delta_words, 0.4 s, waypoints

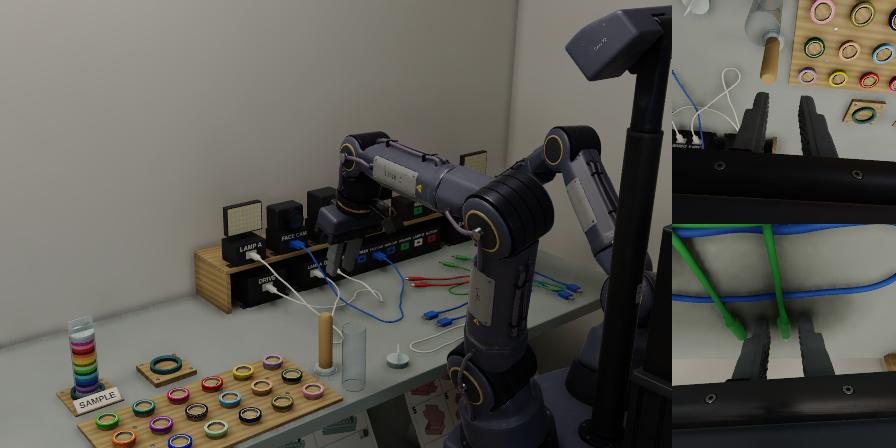R 456 777 1971, 36 82 44, -77 0 64, 24. L 10 546 1322, -18 95 25, -80 0 -61, 25. Base. Camera 1593, 0 34 94, 100 0 0

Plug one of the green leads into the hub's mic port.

R right 0 tipnear 1 close 24 L right 0 tipaway 1 tipleft 1 B500500500
